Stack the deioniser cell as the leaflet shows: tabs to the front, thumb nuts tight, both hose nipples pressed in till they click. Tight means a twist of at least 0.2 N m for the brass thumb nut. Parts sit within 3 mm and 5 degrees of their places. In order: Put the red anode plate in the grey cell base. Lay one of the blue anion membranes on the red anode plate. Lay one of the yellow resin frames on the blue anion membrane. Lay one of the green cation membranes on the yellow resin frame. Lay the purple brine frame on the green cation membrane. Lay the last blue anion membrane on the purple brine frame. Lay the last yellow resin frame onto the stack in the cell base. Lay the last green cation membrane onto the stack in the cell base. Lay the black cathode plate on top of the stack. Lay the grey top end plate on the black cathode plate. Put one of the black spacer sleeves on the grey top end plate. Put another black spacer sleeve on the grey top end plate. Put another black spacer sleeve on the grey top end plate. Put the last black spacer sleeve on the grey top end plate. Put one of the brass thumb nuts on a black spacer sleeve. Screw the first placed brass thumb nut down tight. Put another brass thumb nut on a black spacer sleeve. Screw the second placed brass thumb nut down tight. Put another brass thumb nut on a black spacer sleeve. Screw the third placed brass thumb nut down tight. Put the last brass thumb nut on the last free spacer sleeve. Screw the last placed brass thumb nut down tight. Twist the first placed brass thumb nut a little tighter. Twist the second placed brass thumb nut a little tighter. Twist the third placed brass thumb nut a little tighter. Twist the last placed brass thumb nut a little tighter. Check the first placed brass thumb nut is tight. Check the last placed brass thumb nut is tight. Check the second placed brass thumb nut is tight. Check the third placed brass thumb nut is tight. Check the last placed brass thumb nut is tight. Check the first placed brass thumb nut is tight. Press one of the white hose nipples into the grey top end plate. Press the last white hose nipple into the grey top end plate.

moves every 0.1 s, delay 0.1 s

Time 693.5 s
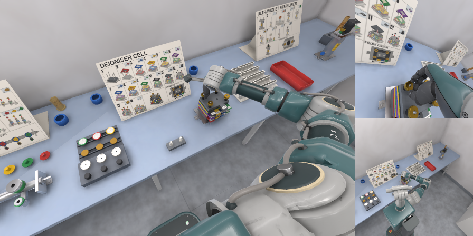C555 R535646386501600500514500599008t515533624i520561626m505549620r490543556l478542551e593584308 E473555

R496499499500499501500t508516495i501487496
R494499499500495501500t502503500i501498500
R493499499500492501500t500499500i499501500m500501500
R494499499500490500500t501499500i499501500m500502500
R495499499500489500500t502499499i499502499m500503500
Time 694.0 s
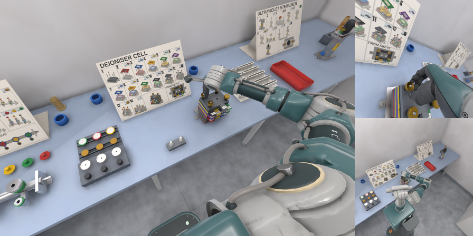C555 R534646387501600500507500600011t513531624i521563626m505549620r490543556l478542551e594583307 E473555

R496498498501489501500t503498500i499502500m500504501
R496497498501491501500t503494500i500507499m500515503r500499502l500499502
R496495499t502490500i502509499m501523505r500499504l501498503
R496491499t500493500i503506499m501526505r500497505l501497504
R499482498t500497500m501514503r500499506l501499505
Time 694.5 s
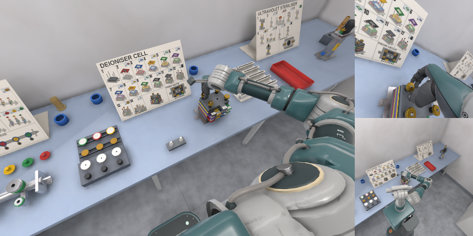C555 R533645387500600501494499600031t516523624i521571625m506566623r490541559l478540553e596581306 E473555

R501478498m500502501
R501484498i501499500m500496500r500501503
Rm500496500r500500502l500500502
Rr500500502
hold
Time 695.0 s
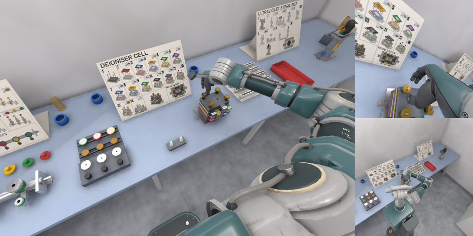C555 R533639386500600501494499600035t515522624i524571625m506572625r490540565l478539559e597578306 E473555

R500499499500499500500l500500501
R505498501500496500500
R512496505500491500500
R519496508499487500500
R523496510499484500500
R524499511500483500500
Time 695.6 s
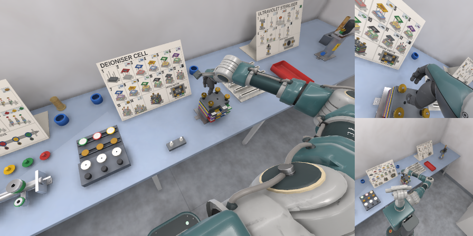C555 R539638389500600500481501598035t515521624i524571625m506572625r490541566l478539560e600574305 E473555

R523502511500484500500
R519504508500487500500
R515503507500489500500
R510503504501492500500
R507502502501494500500
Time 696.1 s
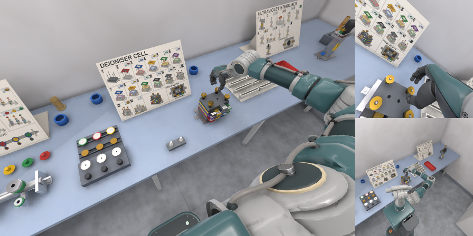C555 R549639394500600499458501591035t515521624i524571625m506572625r490541566l478539560e601571304 E473555

R503501500500497500500
R501499499
hold
hold
hold
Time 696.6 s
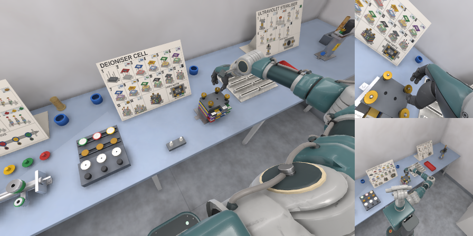C555 R550640395500600500455500589035t515521624i524571625m506572625r490541566l478539560e601571304 E473555

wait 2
R499503499
R499507499
R499510499
R500510499
R500509499
R499509499
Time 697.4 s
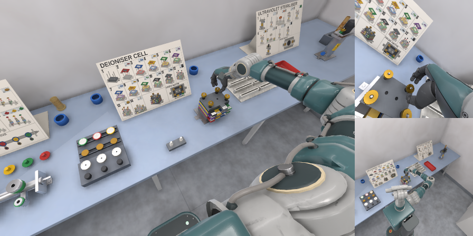C555 R550644395500600500455500589035t515521624i524571625m506572625r490541566l478539560e600574304 E473555

hold
R499502498
hold
hold
hold
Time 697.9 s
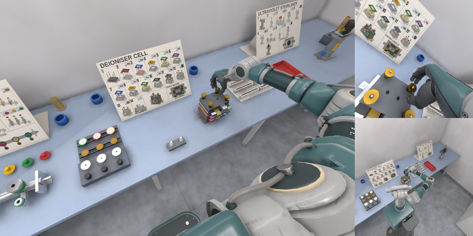C555 R550646395500600500455500589035t515521624i524571625m506572625r490541566l478539560e600575305 E473555

Rt500501500i500498500m500498500
Rt500504500i500496500m500495500
hold
Ri500496500m500495500
Rt499503500i500496500m500495500
Ri500496500m500495500
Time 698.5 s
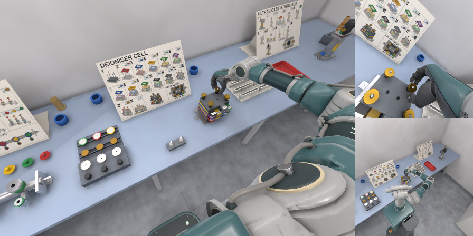C555 R550646395500600500455500589026t516525624i524567625m506566625r490541566l478539560e600575304 E473555

Rt500503500i500496500m500495500
Rt500503500i500496500m501500500
Rt500503500i500496500
Rt500499500i500496500m500501499
Rt500502500i500499500m499497499
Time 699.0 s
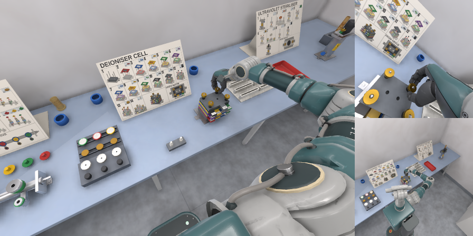C555 R550646395500600500455500589020t515528624i524561626m507564625r490541566l478539560e600574304 E473555

Rt501508498i499497499m499494498r500500499l501500498
Rt501510497i499496498m500493498r500500497
Rt501509498l501500497
Rt501509498i499495498r500500497
Rm499494498r500500497l501500497
Rt500510498
Rr500500497l500500498
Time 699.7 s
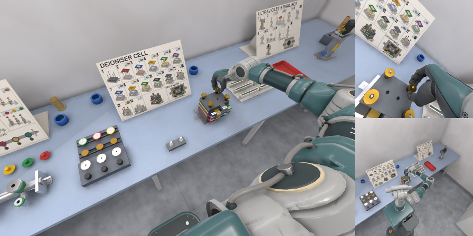C555 R550646395500600500455500589018t515529624i523561625m506562625r490540561l479539555e600575304 E473555

Rm500493498r500500497l500500498
Rt501510497l500500498
Rr500501498l500501498
Rt501511497r499501498
R500499499501501500500t500506499i500497500m500496499r500500499
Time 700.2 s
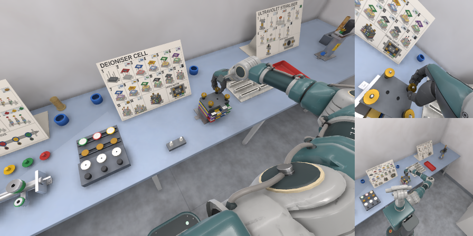C555 R550646395500600500455500589018t515529624i523561625m506562625r490541557l479540552e600575304 E473555

R500499499501502500500t500500501i500500501m499500500r500499501l500499501
Rt500499500i500501500m500501500l500499501
R501500499500500500500t500499500i500502500m500502500
R501500499500499500500t500498499i500503499m500502499
Rt500497500i500503500m500503500
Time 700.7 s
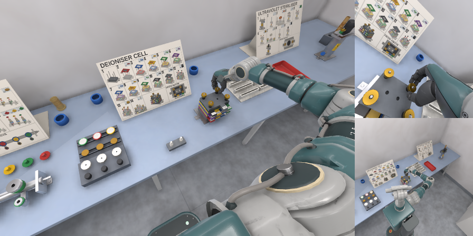C555 R550646396500600500455500589022t515527624i524563625m506564626r491540558l478539553e600574304 E473555

Rt500496500i500506500m500505500r500500502l501500502
Rt500498500l501500503
Rr500501505l501499503
Rr500500504l500500502
Rr500500504l500500502
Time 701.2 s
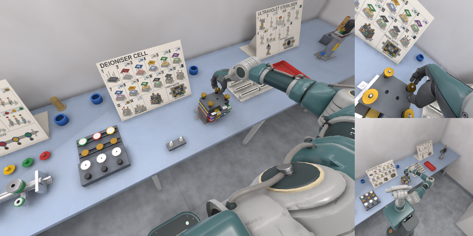C555 R550646396500600500455500589030t515524624i524569625m506569626r491540563l479539556e600574304 E473555

Rt500505500i500495500m500494500r499500503l500500503
Rl500500503
Ri500495500m500494500
Rt500499500i500495500m500494500
Ri500495500m500494500
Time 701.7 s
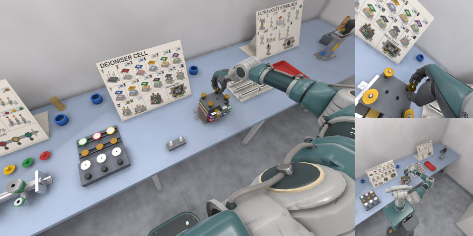C555 R550646396500600500455500589021t515527624i524564626m506563626r490540566l479539559e600574304 E473555

Ri500494500m500499499
Rt500505499i499498499m500497498
Rt501511498i499497498m500496497r500500498l500501498
Rt501512498i499497498m500494498r500500497l501500497
Rt501510498i499496498l501501497
Rt500508498i499495499r500500497l501501498
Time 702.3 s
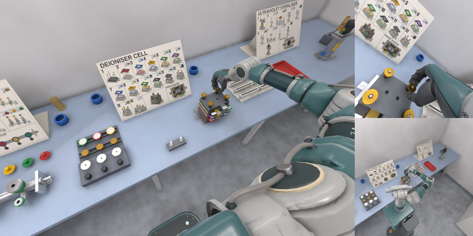C555 R550646396500600500455500589018t515529624i524562625m506562625r490540564l479539557e600574304 E473555

Rr500500497l501501498
Rl500500498
Rr500500497l500500498
hold
Rt500509498r500501497l500501498
hold
Rt501511497i499494498m499493497r500501498l500501498
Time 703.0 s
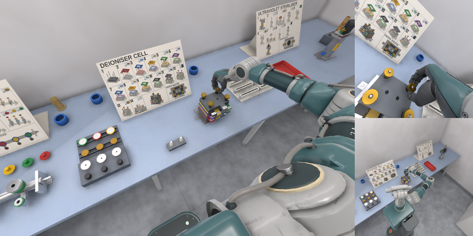C555 R550646396500600500455500589018t515528624i524562625m506561626r490541558l478541552e600574304 E473555

Rt501517495i499491497m499490496r500501499
R499499498499502500500t501519494r500501499
R499499498500507500500t501520494i498490497m500489496r500501499
R499498499500512500500r500501499
R499498498500514500500
R499499499500515500500
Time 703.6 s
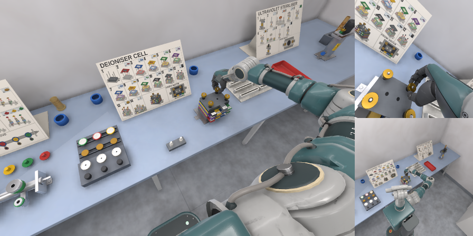C555 R550646396500600500465500594017t514529624i524561625m506561626r490542557l478541551e600575304 E473555

R500499499500515500500
R500498499500515500500t505519494
R501499499500515500500t507522493i498490496m499487494
R501499499501515500500t508525491i498488495m499486493
R501498498500515499500t509527490i497487495m499485493
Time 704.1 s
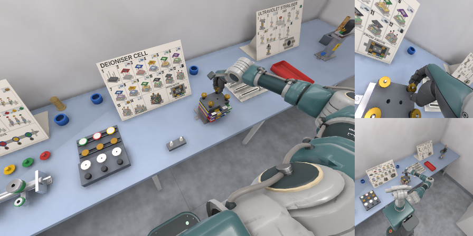C555 R550646396499600500490500600016t510530624i524559625m506561626r490542556l478541551e599577305 E473555

R501498499500515499500t511527490
R501498499500512500500t512527490e496502504
R501498498500508500500t513527490
R500498498500506500500
R499499498500505499500
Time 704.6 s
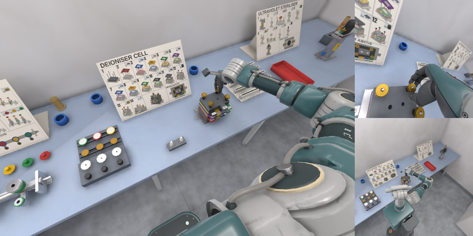C555 R551646396500600500509500600014t510530624i524560625m506559625r490542556l478541551e597578306 E473555

R499499498500505500500t513527490
R499498498500505500500
R499499498500506500500t514527489i497486494
R499499498500506500500
R499498498500506500500
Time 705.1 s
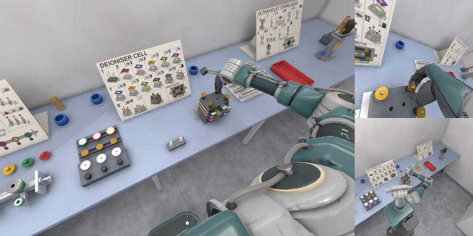C555 R550646396500600500517500599014t510530623i524560625m506559625r490542556l478541551e597579306 E473555

R499499498500499500500t516527489
hold
hold
Ri496483494m500490495
hold
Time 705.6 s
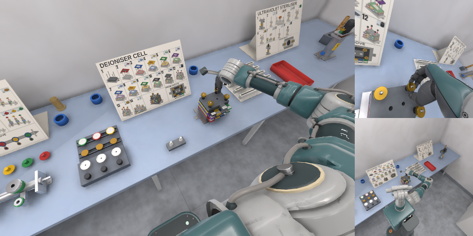C555 R551646396500600500517500598013t513531623i524562626m506556624r490542556l478541551e596579306 E473555

R499499499500500500500
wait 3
R497499499500496500500t510519493i498487495m500494497
R496498499500492500500t503506499i499496499m500498499
R496498499500490500500t500499500i500501500m500501500
R496498499500490501500t500499500i499502500m500502500
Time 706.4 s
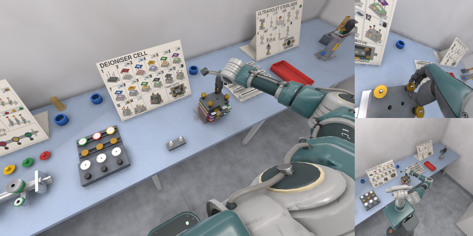C555 R551646396501600500511500599015t513530624i524562626m506557624r490542556l478541551e597578306 E473555

R496498499501490501500t500499500i500502500m500502500
R496498499501490500500t501499500i500502500m500502500
R498497498t502495500i500506500m500508500r500499502l500500501
R499494498500497500500t503492500i500508500m500513500
R500484498t503492500i500506500m500513500r500498506l501498505
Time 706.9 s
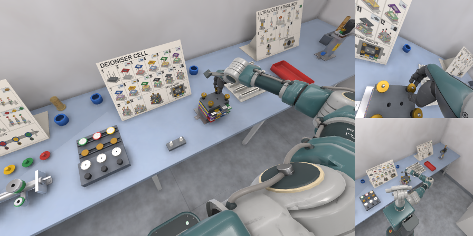C555 R550645396500600500497500600026t513525624i524567626m506564625r490542557l478541552e599576305 E473555

R500476498t501498500m500506500r500499504l500499503
R500480499m501500500l501497504
Rr500500502l501498503
Rm500499500r500500502l501499503
Rr500500502
